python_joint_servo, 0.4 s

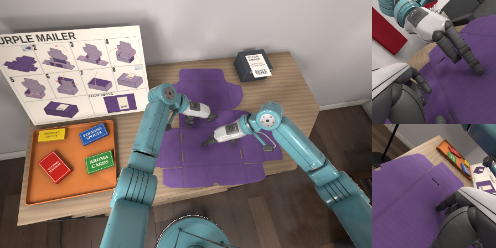R joints 50 22 -46 85 73 -77 -49, 479 -60 12, 0 1 -100, 0 100 1, 73, tips 15 -14 122, 15 104 124, 6 44 74. L joints 60 -3 -23 41 64 -79 -77, 569 -2 13, 0 -21 -98, 1 98 -21, 29, tips 16 -16 107, 16 -78 107, 6 -43 74. Torso joints 320. Base. Camera 261 140 694, 40 -11 -91, -8 -99 8
right.servo_j([0.875, 0.379, -0.811, 1.489, 1.266, -1.352, -0.851])
right.gripper.move(0.073)
right.move_thumb(0.015, -0.014, 0.122)
right.move_index(0.015, 0.104, 0.124)
right.move_middle(0.006, 0.044, 0.074)
left.servo_j([1.039, -0.045, -0.407, 0.719, 1.125, -1.375, -1.350])
left.gripper.move(0.029)
left.move_thumb(0.016, -0.016, 0.107)
left.move_index(0.016, -0.078, 0.107)
left.move_middle(0.006, -0.043, 0.074)
torso.move(0.320)
base.move(0.000, 0.000, 0.000)

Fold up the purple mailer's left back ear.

right.servo_j([0.867, 0.373, -0.820, 1.461, 1.258, -1.342, -0.868])
right.gripper.move(0.058)
right.move_thumb(0.015, 0.001, 0.126)
right.move_index(0.015, 0.090, 0.127)
left.servo_j([1.046, 0.041, -0.472, 0.935, 1.203, -1.455, -1.179])
left.gripper.move(0.030)
left.move_thumb(0.016, -0.016, 0.106)
left.move_index(0.016, -0.078, 0.108)
torso.move(0.319)
